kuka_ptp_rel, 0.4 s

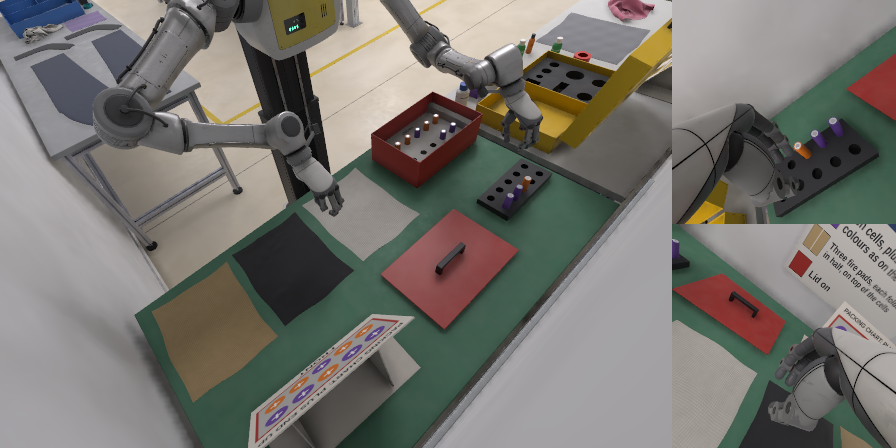R joints 46 73 -92 132 6 -63 100, 491 -272 1003, 0 0 -100, 100 1 0, 30, tips 15 27 134, 26 73 135, 6 74 135, -11 43 71. L joints 26 26 -20 93 17 -75 29, 697 283 987, -2 0 -100, -100 -1 2, 27, tips 15 -29 134, 26 -73 136, 7 -72 135, -11 -43 71. Torso joints 919. Base. Camera 1033 -598 1727, -52 33 -79, 65 76 -11

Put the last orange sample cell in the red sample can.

R: PTP_REL {A1 -0.03, A2 0.04, A3 -0.01, A4 0.12, A5 -0.08, A6 -0.09, A7 0.04}
R: GRIP(30.1)
L: PTP_REL {A1 8.11, A2 -3.10, A3 -1.77, A4 -19.84, A5 1.22, A6 10.99, A7 -2.75}
L: GRIP(26.9)
